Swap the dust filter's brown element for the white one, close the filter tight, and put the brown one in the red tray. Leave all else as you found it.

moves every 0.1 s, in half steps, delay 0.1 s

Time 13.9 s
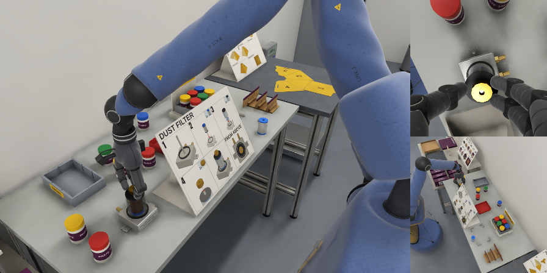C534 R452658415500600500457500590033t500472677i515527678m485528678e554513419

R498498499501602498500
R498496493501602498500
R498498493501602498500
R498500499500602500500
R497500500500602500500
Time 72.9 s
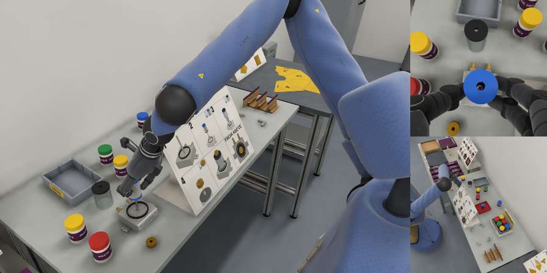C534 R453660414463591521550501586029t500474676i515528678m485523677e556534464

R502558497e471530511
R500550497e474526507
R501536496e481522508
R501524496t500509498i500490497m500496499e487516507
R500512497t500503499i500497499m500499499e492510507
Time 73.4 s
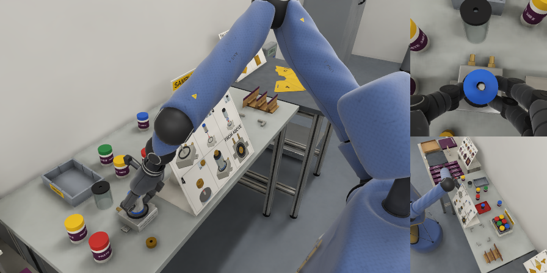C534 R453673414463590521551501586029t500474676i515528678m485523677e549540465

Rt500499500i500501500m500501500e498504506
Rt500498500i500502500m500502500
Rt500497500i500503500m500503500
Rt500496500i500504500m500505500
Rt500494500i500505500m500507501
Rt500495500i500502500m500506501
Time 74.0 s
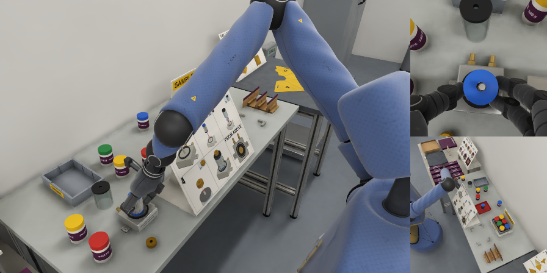C534 R453673414463590521550501586039t500469676i515533678m485528677e549540465

Rm500505501
hold
hold
hold
R501470498t500496500i500504500m500504500
R501442498
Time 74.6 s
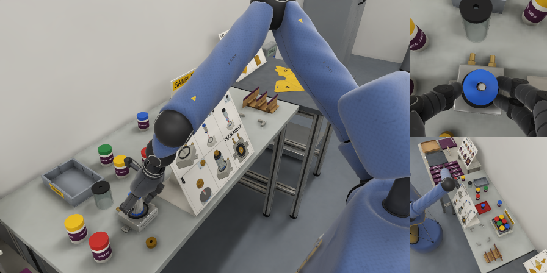C534 R453673414463591521550501586047t500465676i515534678m485534678e550539465

R501418496
R494410498500498500500t500496500i500503500m500504500e543464493
R466432514500490500500t500489500i500511500m500511500e527482501
R435466530500482497500t500488500i500511500m500512500e500510513
R415496540500478497500t500492500e480530520
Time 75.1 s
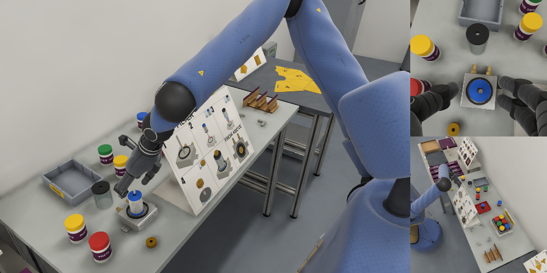C534 R449653416462590519546501589066t500455677i515544678m485543678e558533464

R412512540500476497500m500504500e471538521
R413518539500476500500e467542520
R416522538502478501500i500501500e465544518
R435528530502482501500e468540515
R455530518500486503500e474534513
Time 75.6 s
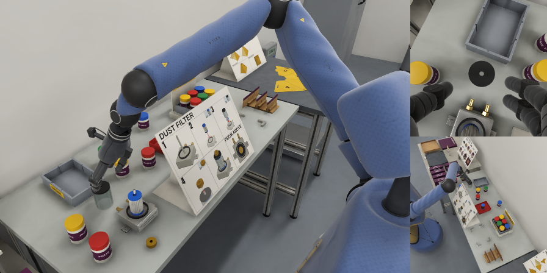C534 R425658428462592511526500597077t500450677i515549678m485549678e549543468

R477518507
hold
hold
R501498498500500500500
hold
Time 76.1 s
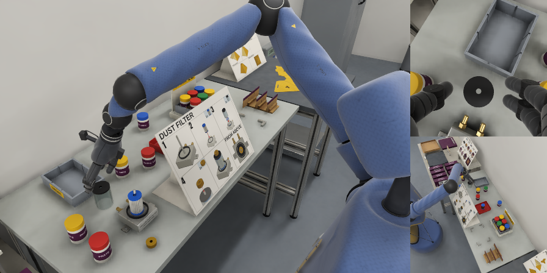C534 R421661430460591509521500598077t500450677i515549678m485549678e547546469

R501508496
R503526492
R505544494
R502558497
R500562497t500501500i500499500m500499500
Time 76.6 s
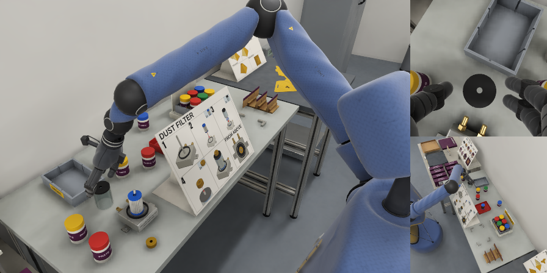C534 R421669429461591509521500598077t500450677i515549678m485549678e544550471

R500558497t500505500i500497500m500497500
R501548498t500503500
R502534497t500503500i500497500m500497500
R501520496t500507499i500493499m500493499
Rt500502500i500499500m500499500
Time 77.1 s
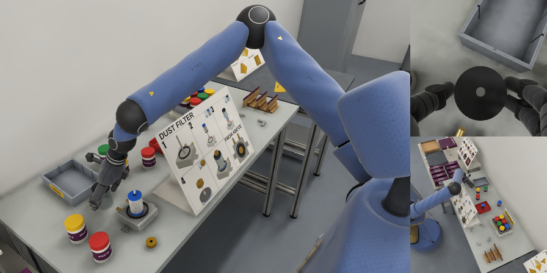C534 R421683429460591509521500598070t500453677i515546678m485546678e540557473

Rt500506500i500495500m500495500
Rt500503500
Rt500505500i500495500m500495500
Rt500505500i500495500m500495500
Ri500495500m500495500
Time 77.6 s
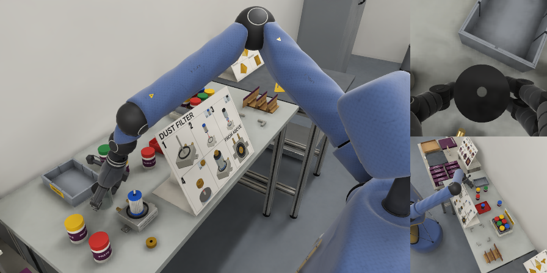C534 R421683429460591509521500598056t500461676i515539678m485540678e540557473

Rt500504500i500495500m500495500
Rt500502500i500499500m500499500
Rt500507499i500496499m500496499
Rt500511497i500492498m500493498
Rt500512497i500491498m500491498
Rt500513497i500490498m500490498
Rt500512497
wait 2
R500470497e508484493
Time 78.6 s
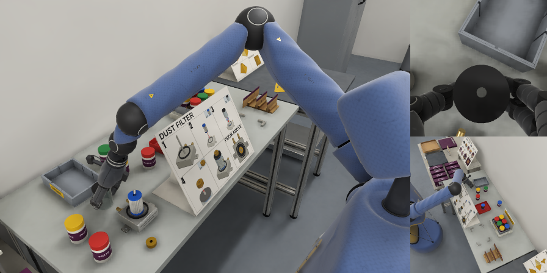C534 R421683429460591509521500598050t500464676i515537678m485537678e540557473

R502442497
R511416493500502500500
R521408489500506500500
R539412480501512498500
R556424468500516497500
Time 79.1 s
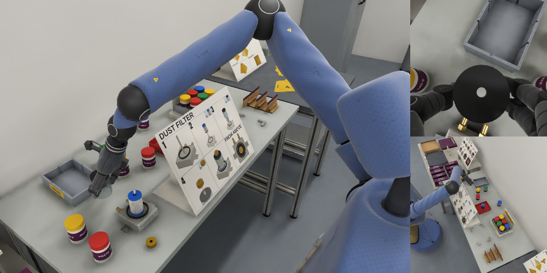C534 R425664428460591510525500597050t500464676i515537678m485537678e549545469

R568434462500520497500e537450478
R574442461500522497500e538450474
R579448458501524498500e537454476
R579460461501524498500e532460479
R560486469500518497500e516478487
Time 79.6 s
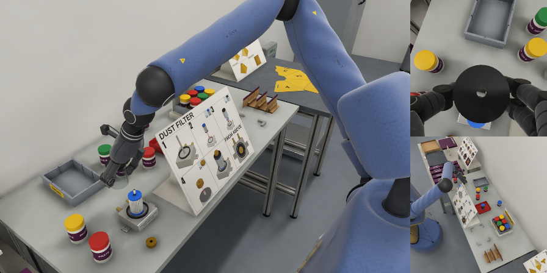C534 R445648418463591517543500590050t500464676i515537678m485536678e560531463

R537512478500512497500
R516516490
hold
R501498496
hold
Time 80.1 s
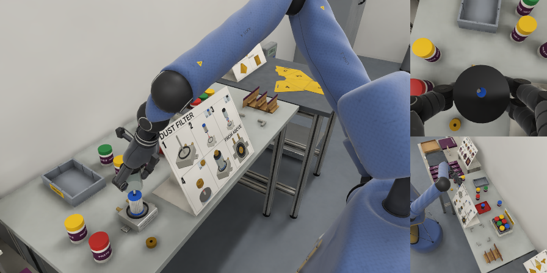C534 R452650415465592520550500587050t500464676i515537678m485536678e560530462

hold
hold
R500516497
R501534496
R501550496
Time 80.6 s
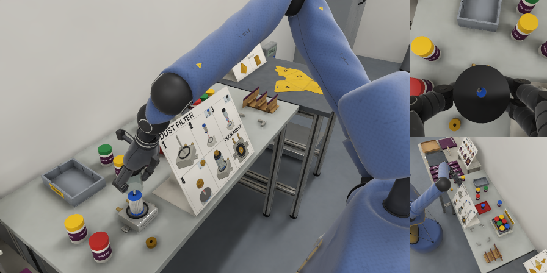C534 R452654415466592520550500587050t500464676i515537678m485536678e558532463

R501558498
R501562498e470530509
R501558498e472526506
R501542496
R501526496
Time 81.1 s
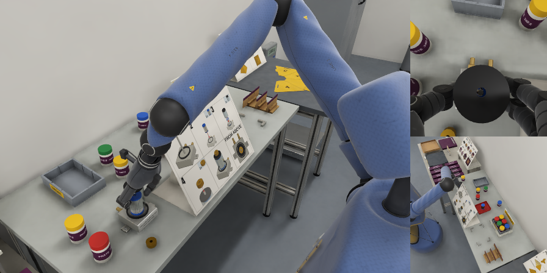C534 R452669415466592520550500587050t500464676i515537678m485536678e551539465

R502518497
R502518497
R500516497
R500514497
R500508497
